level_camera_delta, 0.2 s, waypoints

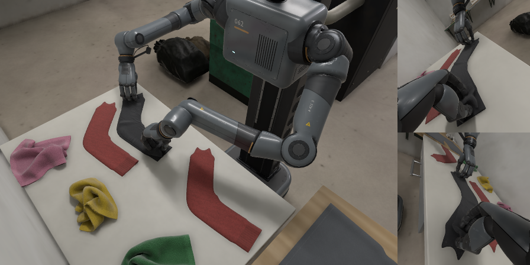R -280 803 948, 1 100 0, -2 1 -100, 23, tips 17 27 124, 25 67 125, 6 66 125, -14 66 121. L -145 802 665, -1 100 0, 82 1 -58, 23, tips 17 -27 124, 25 -66 125, 6 -67 125, -14 -67 121. Base. Camera 953, 0 74 67, 100 0 0

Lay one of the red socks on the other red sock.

R501500501500500500505t500498500i500502500m500503500r500503500 L500500500500500500505t500502500i500498500m500498500r500498500 B500500500
